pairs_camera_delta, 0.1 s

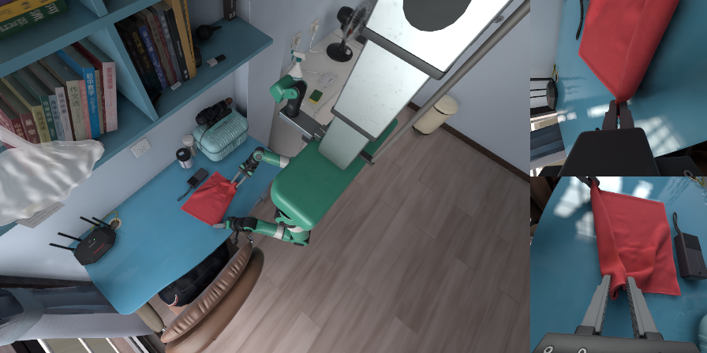R -169 40 1402, -58 65 49, -75 -67 0, 26. L -260 263 1313, -79 15 60, 62 20 76, 3. Base. Camera 2092, 8 -42 -90

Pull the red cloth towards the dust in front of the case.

R: position x=+0 y=+0 z=+0 rotation rx=-0.1 ry=+0.1 rz=+0.0 | L: position x=+0 y=+0 z=+0 rotation rx=+0.0 ry=+0.1 rz=-0.1 grip=-3 | base forward=+0 left=+0 turn_left=+0.0
